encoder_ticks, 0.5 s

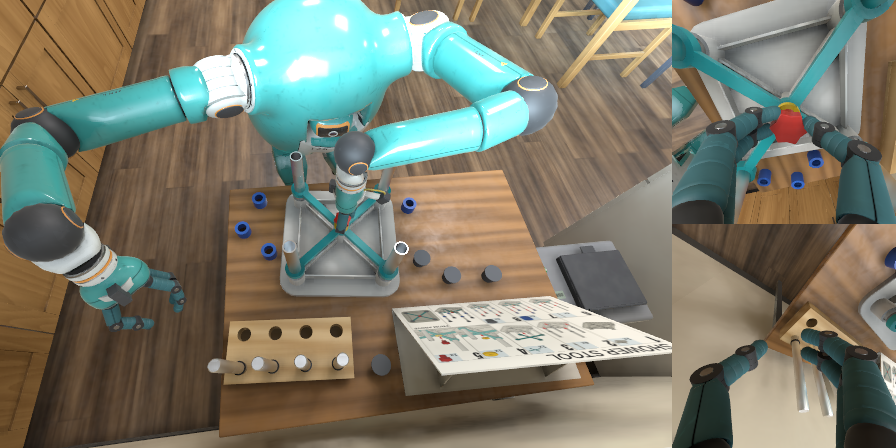R joints 3 92 47 105 97 -88 -92, 460 -476 205, 30 11 -95, -35 94 0, 36, tips 0 -27 145, 12 27 147, -12 27 147. L joints 135 33 -84 109 -78 80 66, 372 -69 139, 0 0 -100, 79 -62 0, 27, tips 0 29 145, 12 -11 144, -12 -18 146. Torso joints 312. Base. Camera 669 -243 787, -40 20 -89, 38 92 4
2082,3100,2587,3244,3154,1042,1002,36,0,-27,145,12,27,147,-12,27,147,3583,2426,1089,3293,1166,2960,2798,27,0,29,145,12,-11,144,-12,-18,146,312,0,0,2048

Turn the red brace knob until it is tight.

2082,3100,2587,3244,3154,1042,1003,37,0,-27,145,12,27,146,-12,27,147,3540,2420,1129,3295,1133,2999,2129,12,0,-1,133,12,5,137,-12,7,135,312,0,0,2048
